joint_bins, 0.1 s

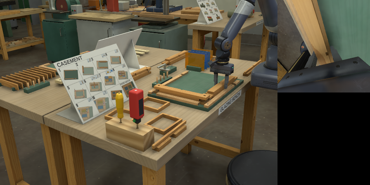R joints -57 40 106 0 34 147, 263 315 45, 0 -1 -100, 100 0 0, 45. Torso joints 571. Base. Camera -347 1777 642, 58 -72 -38, -79 -61 -4

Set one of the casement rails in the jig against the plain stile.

128 128 128 128 128 128 81 128 128 128 128
